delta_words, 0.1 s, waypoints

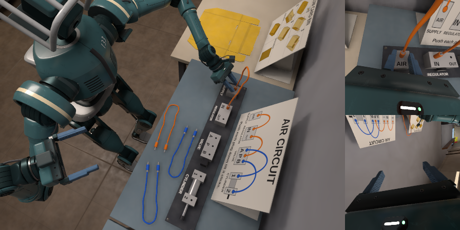R -261 572 182, 90 12 42, -41 -8 91, 104. L 244 914 588, 63 64 -44, -57 1 -82, 32. Base. Camera 1836, -5 90 44, 100 5 0

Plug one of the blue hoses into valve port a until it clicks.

R right 22 down 13 away 6 tipaway 13 ccw 5 tipleft 4 close 49 L left 42 up 35 away 33 tipaway 0 B500500500
